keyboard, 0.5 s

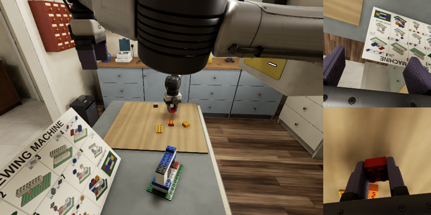R 64 492 832, 0 100 0, 97 0 25, 31. L -191 107 461, 0 100 0, 3 0 -100, 94. Base. Camera 549, 0 50 87, 100 0 0

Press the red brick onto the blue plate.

R> a12 r41 s114 e11 x31
